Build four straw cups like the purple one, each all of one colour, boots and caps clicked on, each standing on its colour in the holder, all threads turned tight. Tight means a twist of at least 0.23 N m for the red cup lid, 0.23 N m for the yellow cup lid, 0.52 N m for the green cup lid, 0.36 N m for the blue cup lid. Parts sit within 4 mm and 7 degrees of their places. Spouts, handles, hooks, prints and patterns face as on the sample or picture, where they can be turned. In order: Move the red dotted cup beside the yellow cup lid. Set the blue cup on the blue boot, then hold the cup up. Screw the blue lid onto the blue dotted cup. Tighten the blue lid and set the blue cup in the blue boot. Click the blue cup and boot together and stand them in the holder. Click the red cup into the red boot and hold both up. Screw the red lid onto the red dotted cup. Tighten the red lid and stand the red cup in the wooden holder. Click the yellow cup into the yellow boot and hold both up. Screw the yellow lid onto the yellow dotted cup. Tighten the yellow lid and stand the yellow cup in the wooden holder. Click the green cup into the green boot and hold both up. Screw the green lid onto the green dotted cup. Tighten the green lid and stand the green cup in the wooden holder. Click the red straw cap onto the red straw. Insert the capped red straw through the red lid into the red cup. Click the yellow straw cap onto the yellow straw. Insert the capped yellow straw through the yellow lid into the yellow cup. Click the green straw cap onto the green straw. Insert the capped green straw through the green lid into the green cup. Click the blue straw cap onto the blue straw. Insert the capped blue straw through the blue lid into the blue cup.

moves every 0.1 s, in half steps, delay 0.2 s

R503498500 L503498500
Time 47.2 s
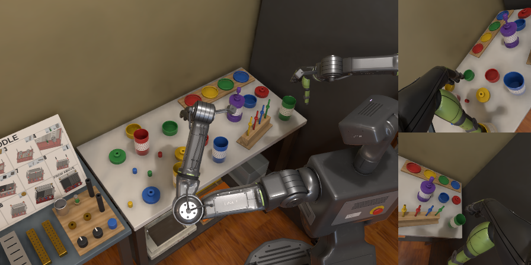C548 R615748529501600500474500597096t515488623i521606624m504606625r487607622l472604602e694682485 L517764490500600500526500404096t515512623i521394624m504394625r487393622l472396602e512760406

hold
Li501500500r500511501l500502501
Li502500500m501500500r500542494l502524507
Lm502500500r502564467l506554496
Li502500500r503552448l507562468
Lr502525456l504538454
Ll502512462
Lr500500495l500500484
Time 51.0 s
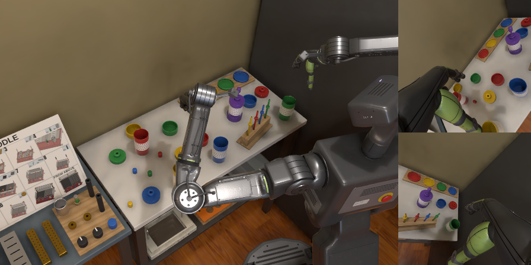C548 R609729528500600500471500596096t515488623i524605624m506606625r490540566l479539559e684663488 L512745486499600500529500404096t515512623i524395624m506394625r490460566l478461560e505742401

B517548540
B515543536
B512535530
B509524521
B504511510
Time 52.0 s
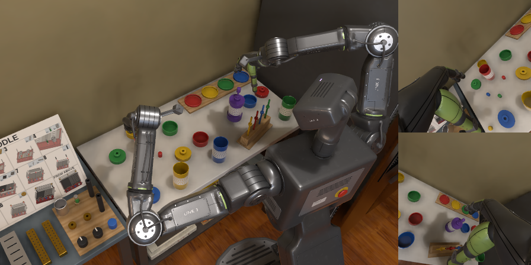C548 R562729522501600500456500590096t515488623i524605624m506606625r490540566l479539559e647663494 L474745464500600500545500411096t515512623i524395624m506394625r490460566l478461560e483741381

hold
hold
hold
hold
hold
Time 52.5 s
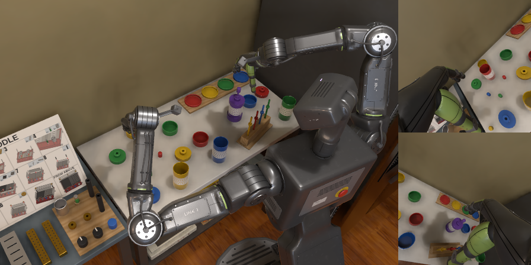C548 R560730521501600500456500590096t515488623i524605624m506606625r490540566l479539559e647663494 L472746464501600500545500411096t515512623i524395624m506394625r490460566l478461560e483741381

R500500497498500501500
R497504492494502502500
R494508487487506506500
R490514482480510509500
R487518478472512512500e493508515
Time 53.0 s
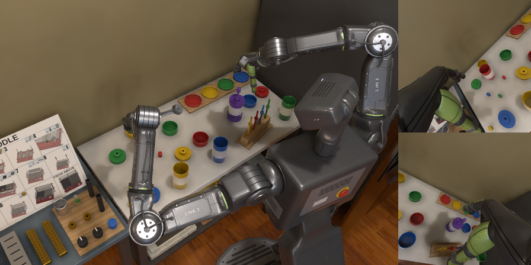C548 R559731520499600496457504590096t515488623i524605624m506606625r490540566l479539559e646664496 L472746464500600500545500411096t515512623i524395624m506394625r490460566l478461560e483741381

R482520471463516516500e493510517
R476520463457522518500e492514523
R471520459450526520500e491520528
R467516457442530521500e491522533
R462510456434536521500e489526537
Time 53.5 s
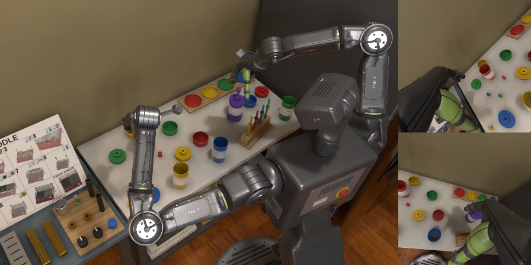C548 R552736510481591463471531591096t515488623i524605624m506606625r490540566l479539559e644667501 L472746464500600500545500411096t515512623i524395624m506394625r490460566l478461560e483741381

R459502458429542520500e489530540
R455496463423548519500e488534542
R451488471418552518500e488538542
R448482485413556515500e488542542
R446476499406560509500e489546544
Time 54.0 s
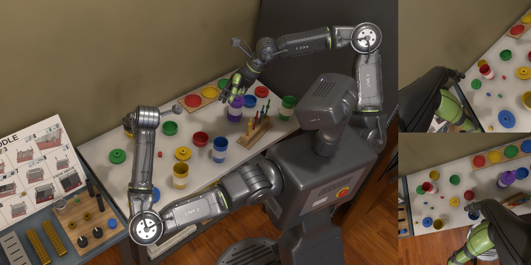C548 R540736499448552432491576565096t515488623i524605624m506606625r490540566l479539559e642675512 L472746464500600500545500411096t515512623i524395624m506394625r490460566l478461560e483741381

R444470517401566508500e490550546
R440464540395572507500e492552545
R437458571389580509500e493556542
R440456603382590509500e494560541
R453462628376594508500
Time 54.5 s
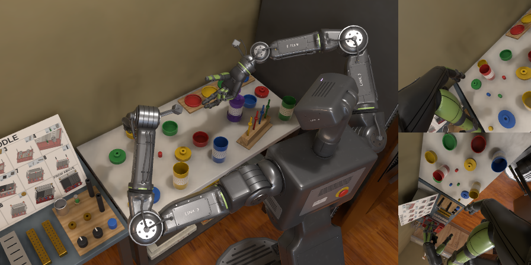C548 R521726505409490461498598480096t515488623i524605624m506606625r490540566l479539559e640689523 L472746464500600500545500411096t515512623i524395624m506394625r490460566l478461560e483741381

R474478640376594508500
R495504643378590507500
R515530633381586505500
R532550619383582504500
R544564601389578505500e501548519
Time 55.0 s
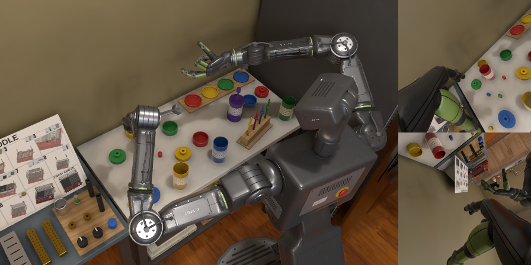C548 R513724548424504564438522425096t515488623i524605624m506606625r490540566l479539559e640703532 L472746464500600500545500411096t515512623i524395624m506394625r490460566l478461560e483741381

R552572581396574504500e501544516
R556572559406568502500e502540513
R557570543414564499500e500536510
R555564527423560498500e499534508
R555560513430558498500
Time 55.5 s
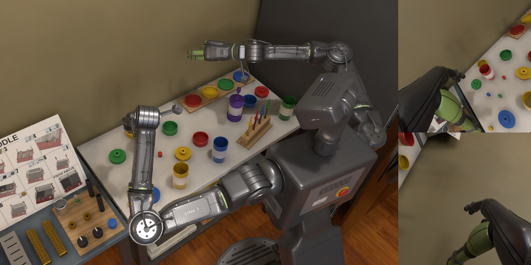C548 R528746569471571564405473487096t515488623i524605624m506606625r490540566l479539559e641715536 L472746464500600500545500411096t515512623i524395624m506394625r490460566l478461560e483742381

R551552503439552496500
R549548497446546496500e499526506
R543538492453540496500
R538534488459534494500
R531524488467528494500
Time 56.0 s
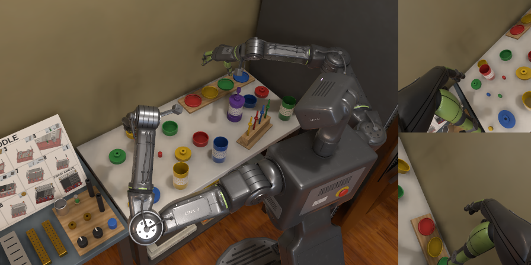C548 R542762568495597523412485544096t515488623i524605624m506606625r490540566l479539559e642722538 L472746464500600500545500411096t515512623i524395624m506394625r490460566l478461560e483742381

R525518490475522496500
R519512492482516498500e497516502
R514506495489510498500
R509502499
hold
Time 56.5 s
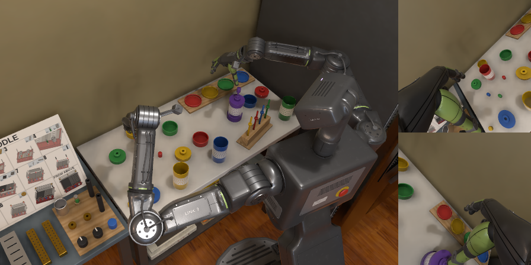C548 R547767565500600502421499562096t515488623i524605624m506606625r490540566l479539559e642725538 L472746464500600500545500411096t515512623i524395624m506394625r490460566l478461560e483742381

R503498498500500500500
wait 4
R503496498
hold
R504496499
hold
hold
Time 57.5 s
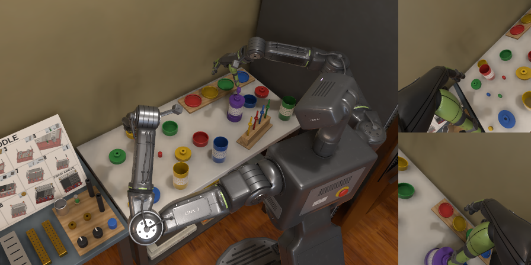C548 R548767565501600501422500562096t515488623i524605624m506606625r490540566l479539559e643724538 L472746464500600500545500411096t515512623i524395624m506394625r490460566l478461560e483742381

L501508509t500495501i500508501m500505500
R503498498 L497522524
L492540545m500505500
L489556561t500497501i499500500m500501500
L487568572500502500500t500487502i500505501m500505500r500500498l501499499
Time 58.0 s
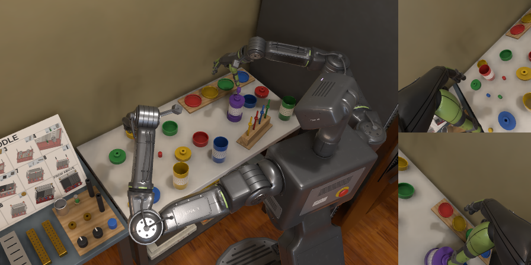C548 R548767565501600501422500562096t515488623i524605624m506606625r490540566l479539559e643724538 L471751469501600500545499411092t515507624i524403625m506399625r490460566l478461560e483738381

L484574579t500497500i500499500m500503500r500500499l501500500
L484576582t500488502i500506501m500506501r500500499l500500499e498392560
L485578584t500505499i500497499m501500500r500500501l500500501e493424588
L486578585504502502500
L486576585
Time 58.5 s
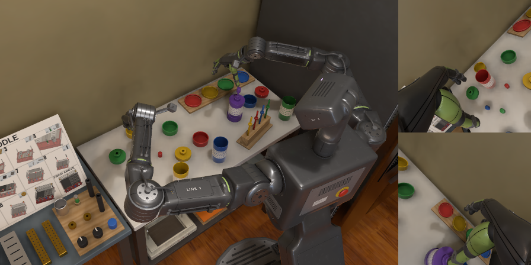C548 R548767565501600501422500562096t515488623i524605624m506606625r490540566l479539559e643724538 L467769487501600498544498410079t515498626i524405626m506404626r490460565l479461559e483711393

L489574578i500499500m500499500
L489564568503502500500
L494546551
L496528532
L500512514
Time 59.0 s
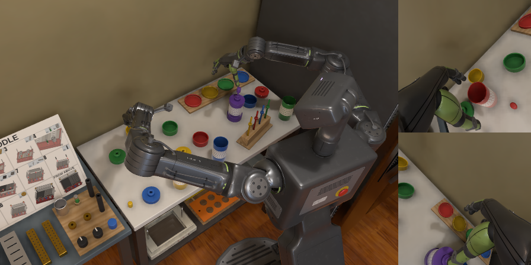C548 R548767565501600501422500562096t515488623i524605624m506606625r490540566l479539559e643724538 L462790509500600499542499409087t515504625i524402625m507402625r490460566l479461560e482707418

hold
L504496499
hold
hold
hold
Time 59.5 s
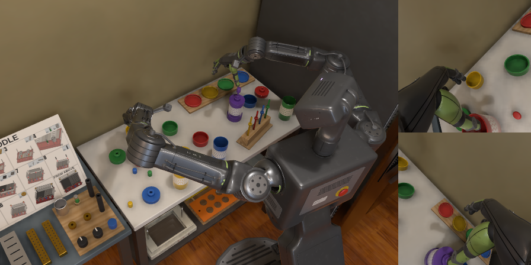C548 R548767565501600501422500562096t515488623i524605624m506606625r490540566l479539559e643724538 L462791511500600500542500409087t515504625i524402625m507402625r490460566l479461560e482708421

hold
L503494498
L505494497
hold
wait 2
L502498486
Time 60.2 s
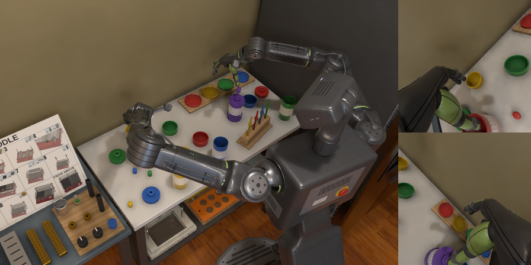C548 R548767565501600501422500562096t515488623i524605624m506606625r490540566l479539559e643724538 L462791510500600500542500409087t515504625i524402625m507402625r490460566l479461560e482708420

L504500468
L505500448
L505500438
L506500445
L507502461
L505500479
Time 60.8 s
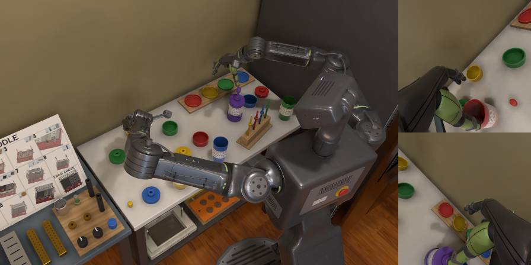C548 R548766565501600501422500562096t515488623i524605624m506606625r490540566l479539559e643724538 L463792498500600500542500409087t515504625i524402625m507402625r490460566l479461560e481710407

hold
hold
hold
L504506499t500496500i500505500m500505500
L504516499
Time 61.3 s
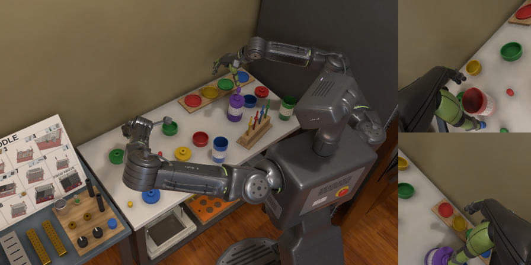C548 R548767565501600501422500562096t515488623i524605624m506606625r490540566l479539559e643724538 L463792496500600500542500409087t515504625i524402625m507402625r490460566l479461560e481711404

L502530499t500496500i500505500m500505500
L502540499t500496500i500505500m500505500
L503536500t500496500i500505500m500505500
L503526500i500505500m500505500
Lt500497500i500505500m500505500
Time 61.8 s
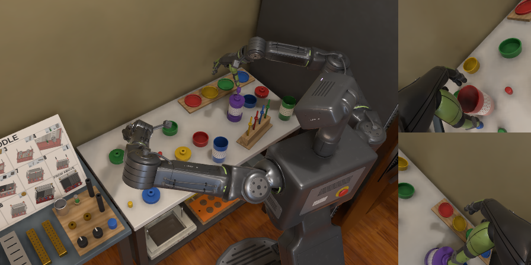C548 R548767565501600501422500562096t515488623i524605624m506606625r490540566l479539559e643724538 L463801496500600500542500409073t515498625i524411625m507410625r490460566l479461560e480713408

L503502498t500496500i500505500m500505500
Li500505500m500505500
Lt500497500i500505500m500505500
Lt500496500i500505500m500505500
Li500505500m500505500
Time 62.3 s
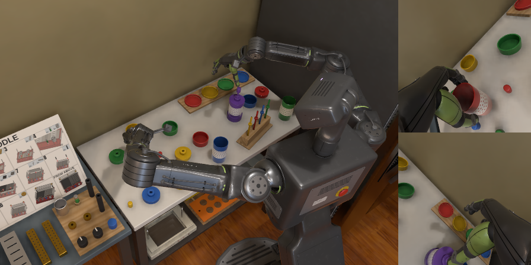C548 R548767565501600501422500562096t515488623i524605624m506606625r490540566l479539559e643724538 L463802496500600500542500409062t515494625i524417625m506416626r490460566l479461560e479714409

Lt500495500i500505500m500505500
L503496498500498500500t500499500i500501500m500501500
Lt500488499i500505499m500505498r500500498l500500498
Lt501476497i499510498m500510497r500500497
L503496500t502470495i499514498m499513496l501500497
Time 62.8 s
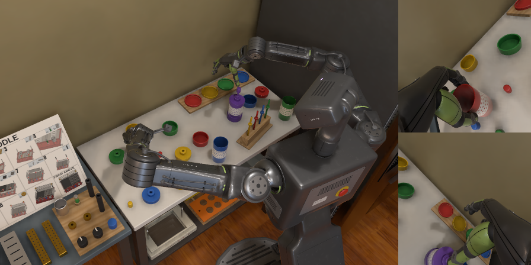C548 R548767565501600501422500562096t515488623i524605624m506606625r490540566l479539559e643724538 L463802496500600500543500410056t515492625i524421626m506421626r490460566l479461560e479714408

L506490498500502500500m499513497r500500497l501499497
L510480498t502470494i498516497m499516496r500500497
L527466493500504500500r500500497l501499498
L546452490500508500500m500516496r500500497l500500498
L568456482500512500500
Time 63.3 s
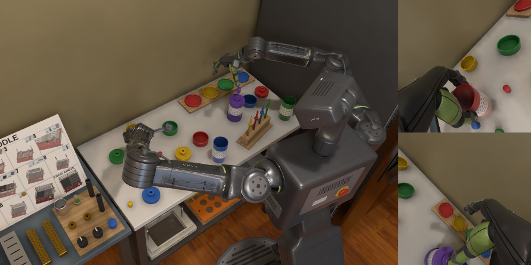C548 R548767565501600501422500562096t515488623i524605624m506606625r490540566l479539559e643724538 L464800496500600500542500409053t515489624i524422625m506421625r490460562l479460556e480713406

L584470478500516500500r500499497l500500498
L587496478500516500500
L578518482498514501500r500499498l500499498
L559528486498510501500
L536524492500506500500
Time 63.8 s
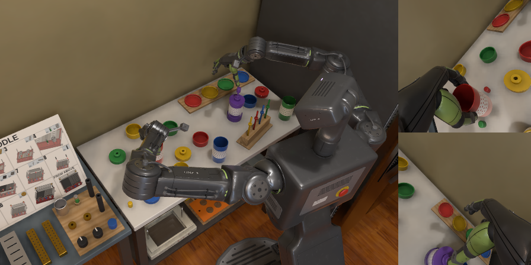C548 R548766565501600501422500562096t515488623i524605624m506606625r490540566l479539559e643724538 L484794491500600500530500405053t515490624i523422625m506422625r490459558l479460553e481714399

L519514496r500499499l500499499
hold
L503498498500502500500
L503496498r499499499
hold
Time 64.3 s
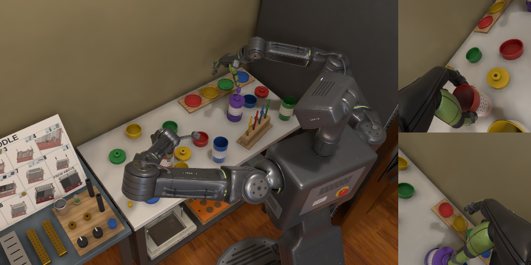C548 R548767565501600501422500562096t515488623i524605624m506606625r490540566l479539559e643724538 L490799490500600500526500404053t515490624i523422625m506422625r490458557l478458551e480716400

hold
L503500500
L502506503
L502510503
L504514502
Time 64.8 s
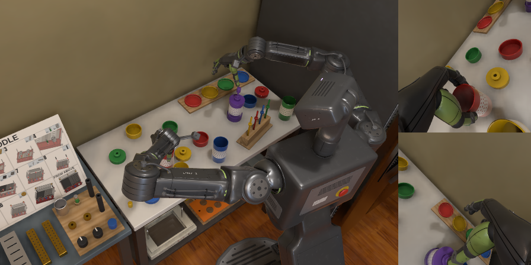C548 R548767565501600501422500562096t515488623i524605624m506606625r490540566l479539559e643724538 L490799490500600500526500403053t515490624i523422625m506422625r489458556l478458551e480716400

L504514502
L503510500
L502504499
hold
hold
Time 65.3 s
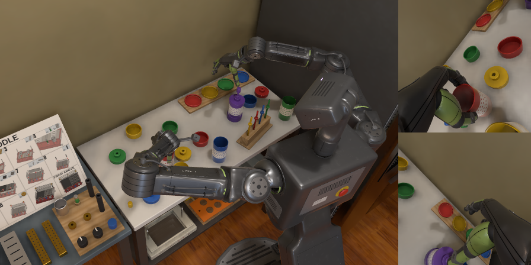C548 R548767565501600501422500562096t515488623i524605624m506606625r490540566l479539559e643724538 L490803491500600500525500403053t515490624i523423625m506422625r489458556l478458551e479716402

hold
L502500499500498500500t501478498i499511499m500511498
Lt500494500i500503500m500503500
Lt500501500i500499500m500499500
L503498498t500503500i500496500m500497500
L503484498t500504500i500494500m500494500r500500501
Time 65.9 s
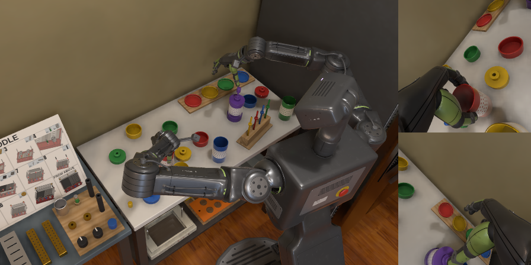C548 R548767565501600501422500562096t515488623i524605624m506606625r490540566l479539559e643724538 L490803491500600500526500404055t515491624i524422625m506421625r489458556l478458551e479717403

L504464495500502500500t500511500i500485500m500485500r501502503l500500503
L510440486t500507500i500489500m500488500r500502506l501502505
L515426472500500500500t500503500m500493500r500501504l501502506e510500444
L522436458r500500503l500501503
L525454448r500500502l500500502
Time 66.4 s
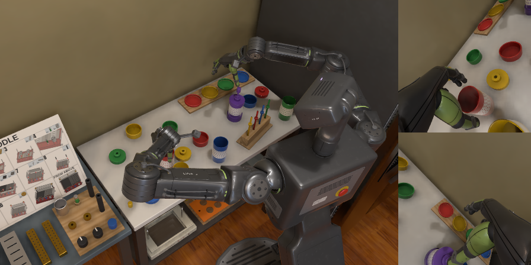C548 R548767565501600501422500562096t515488623i524605624m506606625r490540566l479539559e643724538 L491792488500600500526500403078t515500624i524408625m506407625r490460561l478460556e481715395

L525466446r500500502l500500502
L525474451r500500502
L523484460r500500502
L514492475r500500502l501501501
Lr500500502
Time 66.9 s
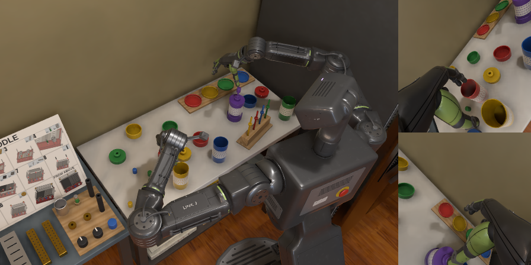C548 R548767565501600501422500562096t515488623i524605624m506606625r490540566l479539559e643724538 L498783476501600501526501403077t515499624i523408625m506407625r490460564l478460559e485749379

hold
hold
L500498497
hold
hold
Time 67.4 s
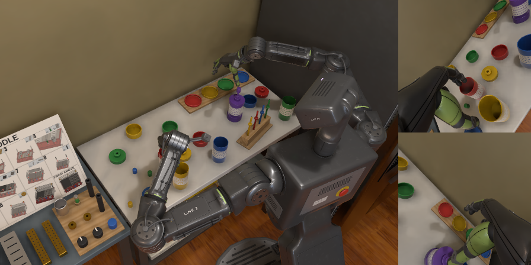C548 R548767565501600501422500562096t515488623i524605624m506606625r490540566l479539559e643724538 L498783475500600500526500403077t515499624i523408625m506407625r490460566l479461559e486750379

hold
L504496502
L502496503e496494505
L501498504499498498500e496500508
L500498507e495502511
